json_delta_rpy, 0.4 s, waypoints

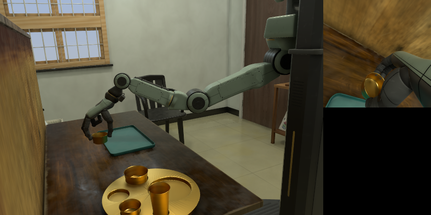R 329 782 801, 0 0 -100, 21 98 0, 62, tips 20 13 149, 31 95 150, 8 94 150, -13 51 67. Base. Camera -744 913 1185, 90 -36 -25, -39 -92 -5

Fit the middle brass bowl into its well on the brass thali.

{"arm": {"position": {"x": -140.6, "y": 26.5, "z": 0.9}, "rotation": {"roll": -0.1, "pitch": -0.2, "yaw": 1.4}, "grip": 0.41, "thumb": {"thumb_x": 0.3, "thumb_y": 11.0, "thumb_z": -0.2}, "index": {"index_x": -1.0, "index_y": -5.6, "index_z": 0.1}, "middle": {"middle_x": 0.0, "middle_y": -6.2, "middle_z": -1.1}, "ring": {"ring_x": 0.0, "ring_y": -0.4, "ring_z": 0.2}}, "base": {"forward": -0.2, "left": 0.0, "turn_left": 0.0}}
